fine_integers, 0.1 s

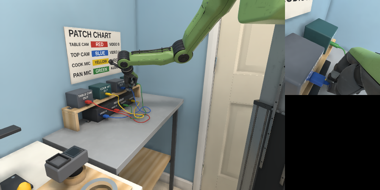R 390 -571 918, 15 -15 -98, -64 -77 2, 0, tips 15 44 123, 23 51 126, 5 50 124, -10 41 60. Base. Camera 489 397 1174, -18 -94 -29, -98 19 -1
39040,-57096,91788,28542,-10319,2923,0,1458,4415,12347,2259,5105,12554,504,4969,12381,-989,4060,5953,0,0,0

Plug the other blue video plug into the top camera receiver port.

39080,-56929,92064,28538,-10265,2918,3137,1458,2115,12447,2459,7205,12554,604,6969,12582,-993,3921,6474,15,0,6
